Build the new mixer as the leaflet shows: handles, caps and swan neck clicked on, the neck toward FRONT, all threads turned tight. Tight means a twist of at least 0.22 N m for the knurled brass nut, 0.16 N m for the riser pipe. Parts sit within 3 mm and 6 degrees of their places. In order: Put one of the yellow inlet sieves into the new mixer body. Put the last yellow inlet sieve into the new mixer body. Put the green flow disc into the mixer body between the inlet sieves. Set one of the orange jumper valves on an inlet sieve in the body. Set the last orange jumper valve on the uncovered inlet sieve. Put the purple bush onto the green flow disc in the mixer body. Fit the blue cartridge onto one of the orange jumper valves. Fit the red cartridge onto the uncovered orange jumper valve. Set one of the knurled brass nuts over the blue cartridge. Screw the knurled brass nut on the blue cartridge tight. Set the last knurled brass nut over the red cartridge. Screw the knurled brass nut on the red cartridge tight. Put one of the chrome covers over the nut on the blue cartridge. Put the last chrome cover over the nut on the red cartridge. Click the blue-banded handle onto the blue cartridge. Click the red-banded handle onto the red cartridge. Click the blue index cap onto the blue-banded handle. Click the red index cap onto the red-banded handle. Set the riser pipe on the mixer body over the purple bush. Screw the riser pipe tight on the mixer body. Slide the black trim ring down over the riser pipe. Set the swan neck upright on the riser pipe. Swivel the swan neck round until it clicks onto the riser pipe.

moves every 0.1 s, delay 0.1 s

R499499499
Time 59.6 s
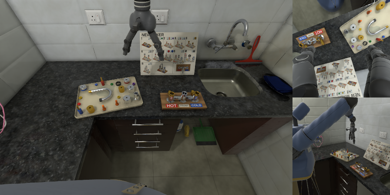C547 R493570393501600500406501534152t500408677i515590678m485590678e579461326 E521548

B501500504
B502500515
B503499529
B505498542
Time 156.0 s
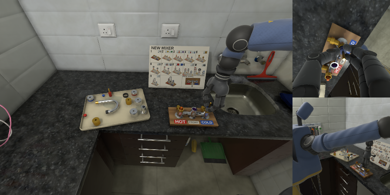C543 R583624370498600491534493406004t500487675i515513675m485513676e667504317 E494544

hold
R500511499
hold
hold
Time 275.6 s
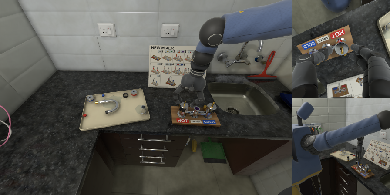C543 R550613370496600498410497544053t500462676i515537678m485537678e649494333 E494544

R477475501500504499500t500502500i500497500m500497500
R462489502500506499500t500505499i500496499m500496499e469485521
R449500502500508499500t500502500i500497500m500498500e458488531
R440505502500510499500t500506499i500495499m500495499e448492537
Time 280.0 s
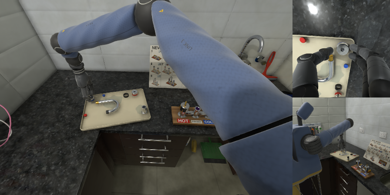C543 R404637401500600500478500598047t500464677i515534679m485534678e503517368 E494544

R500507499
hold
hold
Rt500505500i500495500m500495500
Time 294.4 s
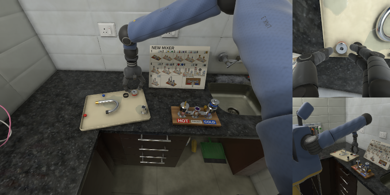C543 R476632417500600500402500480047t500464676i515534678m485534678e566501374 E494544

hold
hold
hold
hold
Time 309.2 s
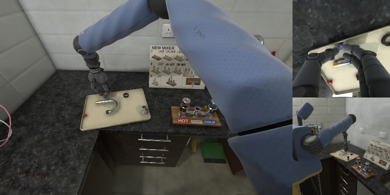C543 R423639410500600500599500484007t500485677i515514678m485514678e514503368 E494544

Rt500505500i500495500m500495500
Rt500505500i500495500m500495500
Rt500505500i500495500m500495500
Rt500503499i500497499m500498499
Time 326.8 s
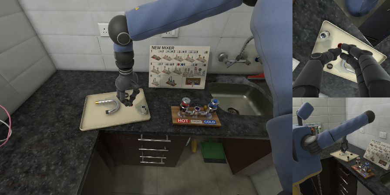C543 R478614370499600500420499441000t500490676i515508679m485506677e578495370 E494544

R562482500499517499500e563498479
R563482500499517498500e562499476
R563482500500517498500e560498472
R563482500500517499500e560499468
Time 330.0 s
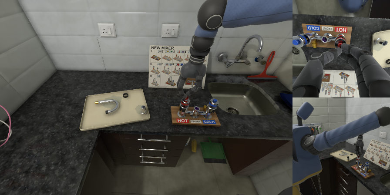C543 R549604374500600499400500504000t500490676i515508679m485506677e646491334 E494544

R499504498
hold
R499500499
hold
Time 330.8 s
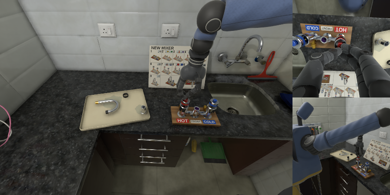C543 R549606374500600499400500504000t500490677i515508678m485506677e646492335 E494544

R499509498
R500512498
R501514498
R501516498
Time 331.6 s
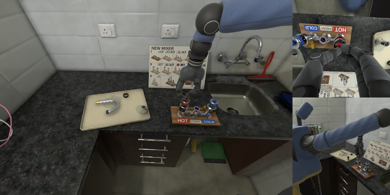C543 R549607375499600499400499504000t500489676i515507676m485506677e646494337 E494544

R501513498e502504500
R501507497
R501502497
R501498497
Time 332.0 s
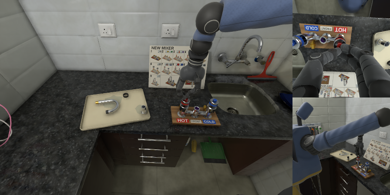C543 R549607374499600499400499504000t500489676i515508677m485506677e646492335 E494544

R500498498t500501499i500499500m500503500
Rt500494500i500506500m500508501
Rt500490500i500510500m500512501
R499499498i500511501
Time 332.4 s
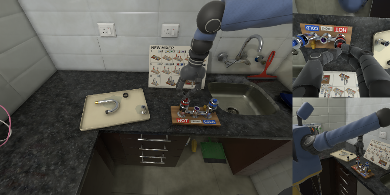C543 R549606374500600499400500504004t500486676i515512677m485512678e646492335 E494544

hold
Ri500503500m500503500
hold
R499498499
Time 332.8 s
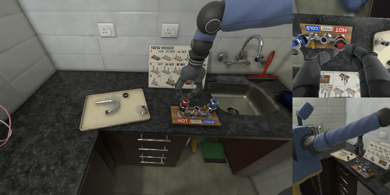C543 R549606374500600499400500504016t500480676i515519678m485518678e645492335 E494544

R499493499
R497487499500498500500
R490483499500491500500
R482484499501482499500t500495500i500504500m500504500
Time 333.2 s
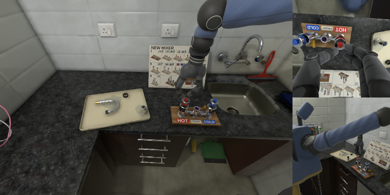C543 R548602374499600499400499499016t500480676i515519678m485519678e644490334 E494544

R471494500501470499500t500493500i500506500m500507500e478488514
R463506500500460500500i500506500m500506500e470491521
R458513501500454500500e466496526
R456514501500452500500e463498527
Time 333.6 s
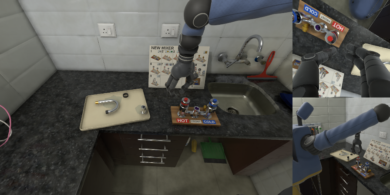C543 R534603374501600500416500446028t500474676i515525678m485525678e631485343 E494544

R455514500500451501500e462499526
R455514499500451501500e462500525
R456514500501451501500e461500523
R456514500501451501500e459501522
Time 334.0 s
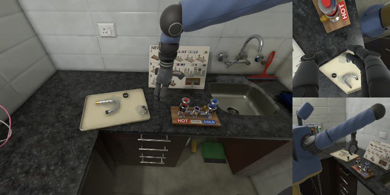C543 R515610374501600500474500403029t500473676i515525678m485525678e612483354 E494544

R455514500501451501500e458501520
R456514500501452501500e458502518
R462516500501458501500e463506516
R470518500500467501500e471509514
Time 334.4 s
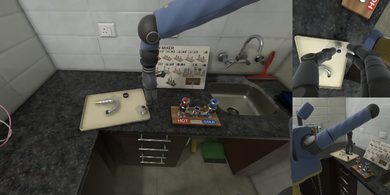C543 R499616375501600500536500407029t500473676i515525678m485525678e597482360 E494544

R482517500500480501500
R492514499501491501500
R498509499501497501500
R499505499
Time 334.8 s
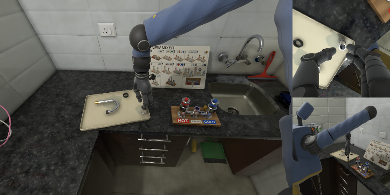C543 R492623375500600500559500420029t500473676i515525678m485525678e587486365 E494544

hold
R499500498
hold
hold
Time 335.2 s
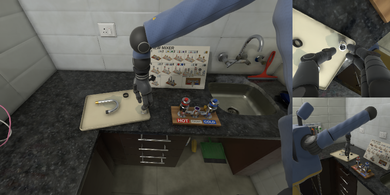C543 R492624375500600500559500419029t500473676i515525678m485525678e587487365 E494544

hold
hold
hold
R500499499
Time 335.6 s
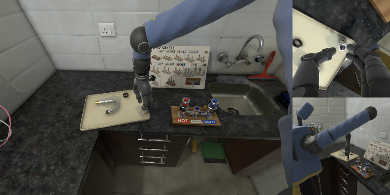C543 R492624375500600500559500419029t500473676i515525678m485525678e587487365 E494544

hold
hold
hold
hold
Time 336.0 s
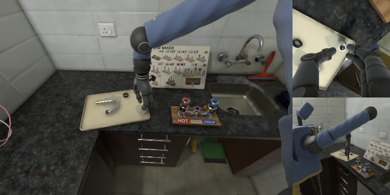C543 R492624375500600500559500419029t500473676i515525678m485525678e587487365 E494544

hold
hold
R500501499
R501505499500500499500
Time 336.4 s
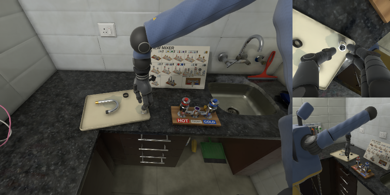C543 R492625375500600500559500419029t500473676i515525678m485525678e587487365 E494544

R501510500
R500513500
R500511499
R499506499
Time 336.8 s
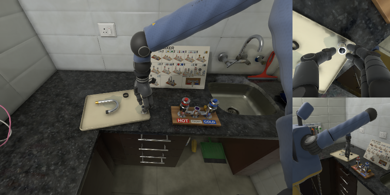C543 R493630375501600500559500419029t500473676i515525678m485525678e586490367 E494544

hold
hold
Rt500504500i500496500m500495500
Ri500495500
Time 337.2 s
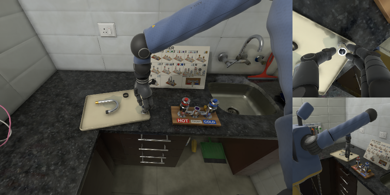C543 R493630375500600500559500419028t500474676i515525678m485524678e586491367 E494544

Rt500504500m500495500
Rt500504500i500495500m500494500
Rt500504500i500495500m500494500
Rt500499500i500495500m500498500
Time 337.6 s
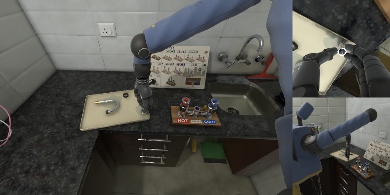C543 R493630375500600500559500419019t500478677i515520678m485519679e586491367 E494544

Rt500503499i500498499m500497499
Rt500509497i500495498m500494497
Rt500513495i500493497m500492496
Rt500510496i500494497m500494497
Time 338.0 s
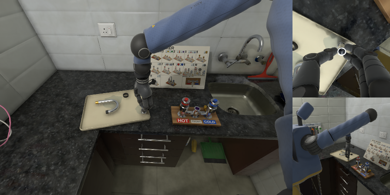C543 R493630375500600500559500419017t500479676i515519678m485518678e586491367 E494544

Rt500510496i500493497m500492497
Ri500492497
hold
Rt500510497
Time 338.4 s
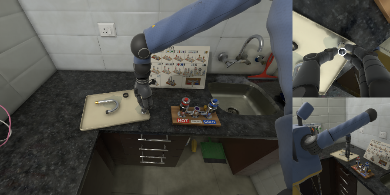C543 R493630375500600500559500419016t500480676i515519678m485518678e586491367 E494544

Ri500491497m500491497
hold
R500493499t500511496
R500486498500499500500m500491497
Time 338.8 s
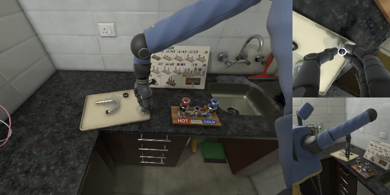C543 R493630375500600500559500419016t500480676i515519678m485518678e586491367 E494544

R503475496500497500500t500512496e508484490
R508467492500494500500i500490497e514478485
R519469485500486500500t500513495m500490497e524479482
R531477477500477500500i500489496e534484479
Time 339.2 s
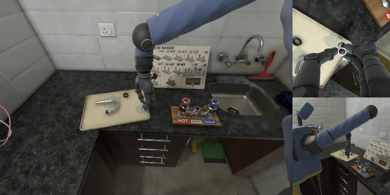C543 R496619373500600500565500424016t500480676i515519678m485518678e590484363 E494544

R543483470500469500500e544487475
R551486464500464499500m500489496e551489471
R554486462500461499500e555492467
R553487463499461499500e556496464
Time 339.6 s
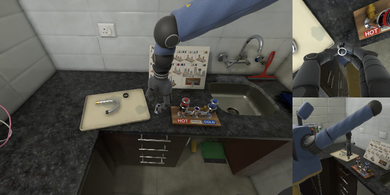C543 R519612358500600501595501470015t500480676i515519678m485517678e614476348 E494544

R551487472499461499500e556500462
R551487482500462499500e556504460
R549488494500463499500e553509461
R545489507500466499500e546512465
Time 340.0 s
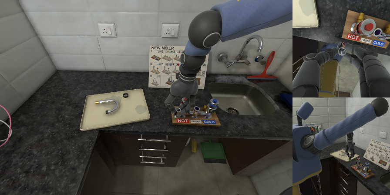C543 R541607351499600501596501526015t500480676i515519678m485517678e638477332 E494544

R543490517500468499500e540514468
R541490524501468498500e534514472
R540490530501469498500e528514477
R536493530501472499500e522513482
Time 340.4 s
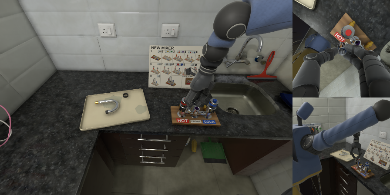C543 R558603361499600501573500568015t500480676i515519678m485517678e654483319 E494544

R530498525501477499500e517512487
R520504518502485499500e510511494
R510510509501492499500
R503510503501497499500
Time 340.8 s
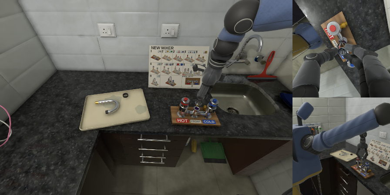C543 R567605368498600502555500584015t500480676i515519678m485517678e658486316 E494544

R500507501
hold
hold
hold
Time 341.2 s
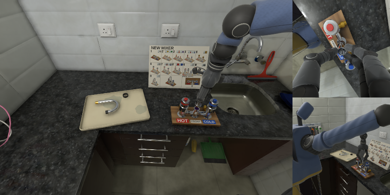C543 R568608369499600502554499584015t500480676i515519678m485517678e658488317 E494544

hold
hold
R498499499
hold
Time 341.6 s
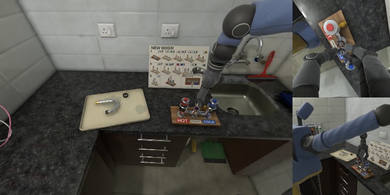C543 R568608369499600502554499584015t500480676i515519678m485517678e658488317 E494544

hold
hold
hold
hold
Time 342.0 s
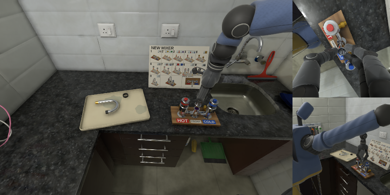C543 R568608369499600502554499584015t500480676i515519678m485517678e658488317 E494544

R499498499
hold
hold
R500503499
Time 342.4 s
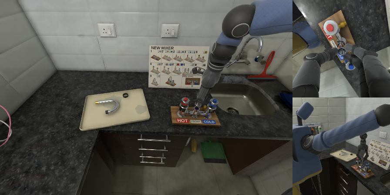C543 R568608369499600502554499584015t500480676i515519678m485517678e658488317 E494544

R501507499e506515503
R500509499e507519504
R499508499e506517504
R499506498e503512503
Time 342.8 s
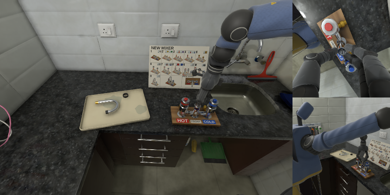C543 R568611369499600502554499584015t500480676i515519678m485517678e659492318 E494544

R499504498
R499501499
R499499499
hold
